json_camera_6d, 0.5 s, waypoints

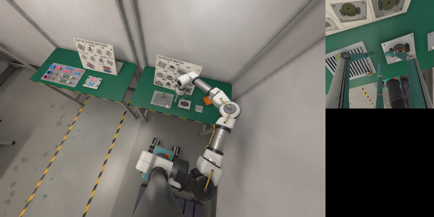R 148 -94 1052, 0 35 94, 45 84 -32, 37, tips 0 -26 199, 21 12 199, -21 12 199. Camera 1763, 0 -36 -93
{"arm": {"position": [0.148, -0.094, 1.052], "rotation": [0.895, -0.417, 0.158, 0.446, 0.838, -0.316], "gripper": 0.037, "thumb": [0.000, -0.026, 0.199], "index": [0.021, 0.012, 0.199], "middle": [-0.021, 0.012, 0.199]}}

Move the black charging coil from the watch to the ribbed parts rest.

{"arm": {"position": [0.218, -0.058, 1.055], "rotation": [0.972, 0.219, -0.080, -0.233, 0.909, -0.345], "gripper": 0.040, "thumb": [0.000, -0.027, 0.200], "index": [0.023, 0.013, 0.200], "middle": [-0.023, 0.013, 0.200]}}
